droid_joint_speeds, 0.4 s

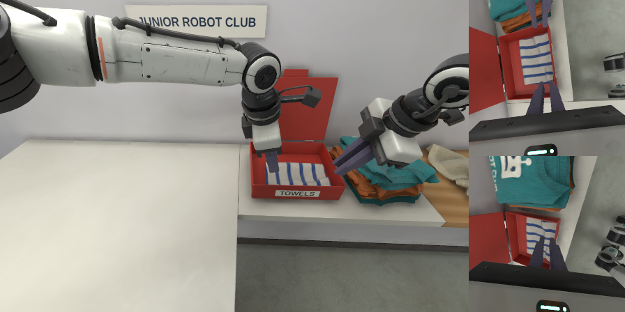R joints 109 61 -104 106 -86 69 -43, 521 -263 906, 32 19 -93, -95 7 -31, 14. L joints 113 1 -112 74 113 -59 -25, 529 -97 907, 20 -25 -95, -98 2 -21, 14. Torso joints 270. Base. Head 0 40. Camera 154 0 1249, 76 0 -64, 0 -100 0

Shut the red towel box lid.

[0.01, 0.01, 0.01, 0.01, -0.01, -0.01, 0.08, 0.89, 0.02, 0.06, 0.01, 0.07, 0.00, -0.01, 0.03, 0.89, 0.001, 0.000, 0.000, 0.000, 0.00, 0.00]
